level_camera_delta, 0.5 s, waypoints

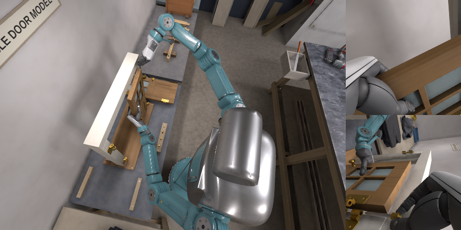R -123 596 589, -62 78 7, -16 -3 -99, 0, tips 15 36 125, 16 57 125, 7 44 64. L -150 777 451, 16 -37 91, 99 2 -16, 0, tips 14 -40 124, 21 -51 125, 6 -52 125. Base. Camera 1098, 7 89 44, 100 -7 0

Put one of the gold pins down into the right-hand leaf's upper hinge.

R501507501503500500500t501509497i501493498m500500500 L488499505501500500500t508465480i497525486m499512493 B500500500
